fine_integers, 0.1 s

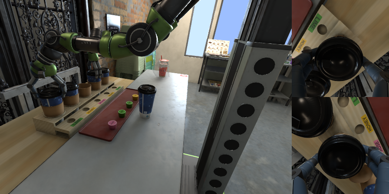R 700 -63 134, -1 0 -100, -86 51 0, 83, tips 0 -50 145, 12 50 146, -12 51 146. L 706 274 133, -1 0 -100, 82 57 0, 83, tips 0 49 145, 12 -51 146, -12 -50 146. Base. Camera 166 746 438, 20 -88 -43, -96 -26 7
70026,-6331,13423,15476,-27282,-39,8263,0,-4957,14500,1151,4981,14622,-1152,5050,14603,70574,27352,13309,-14576,-27772,27,8284,0,4950,14498,1152,-5060,14636,-1152,-5029,14626,0,0,0

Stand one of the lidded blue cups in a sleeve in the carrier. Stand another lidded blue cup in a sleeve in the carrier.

69953,-6364,12380,15494,-27302,-29,6792,0,-3757,14450,1151,4031,14622,-1152,4050,14603,70553,27305,12297,-14603,-27827,0,6801,0,3749,14448,1151,-4110,14636,-1152,-4080,14625,-5,-3,-1
